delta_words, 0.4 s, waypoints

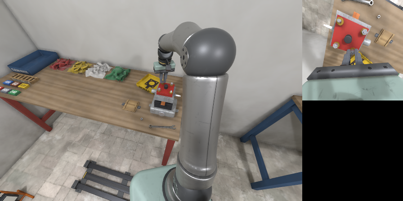R 72 457 569, 0 100 0, -98 0 -20, 12. Head -10 48. Camera 680, 0 75 66, 100 0 0

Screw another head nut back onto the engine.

R down 1 near 1 cw 53 close 12 E499500
